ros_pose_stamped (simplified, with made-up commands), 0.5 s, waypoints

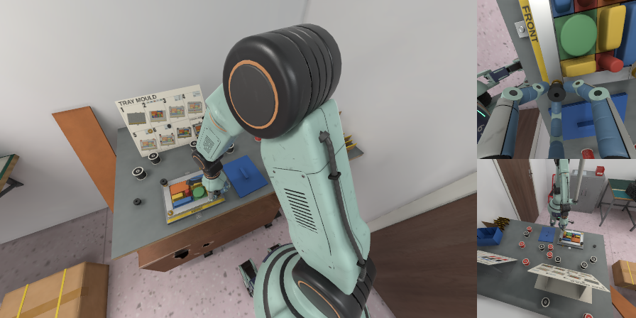R 364 130 888, -1 -1 -100, 74 -67 0, 27, tips 0 -21 147, 19 10 147, -19 11 147. Base. Head -25 52. Camera 41 179 1521, 56 -26 -79, -42 -91 0
pose: {position: {x: 0.3637, y: 0.1304, z: 0.8878}, orientation: {x: 0.914, y: 0.406, z: -0.005, w: 0.002}}
gripper: {position: 0.0272}
thumb: {thumb_x: 0.0000, thumb_y: -0.0214, thumb_z: 0.1469}
index: {index_x: 0.0190, index_y: 0.0105, index_z: 0.1468}
middle: {middle_x: -0.0188, middle_y: 0.0108, middle_z: 0.1467}
base: {forward: 0.0000, left: 0.0000, turn_left: 0.000}
head: {pan: -0.435, tilt: 0.907}

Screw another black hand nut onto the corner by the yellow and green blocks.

pose: {position: {x: 0.3645, y: 0.1305, z: 0.8870}, orientation: {x: 1.000, y: -0.009, z: -0.002, w: 0.003}}
gripper: {position: 0.0090}
thumb: {thumb_x: 0.0000, thumb_y: -0.0075, thumb_z: 0.1410}
index: {index_x: 0.0015, index_y: 0.0017, index_z: 0.1376}
middle: {middle_x: -0.0027, middle_y: 0.0008, middle_z: 0.1383}
base: {forward: 0.0000, left: 0.0001, turn_left: 0.000}
head: {pan: -0.436, tilt: 0.905}
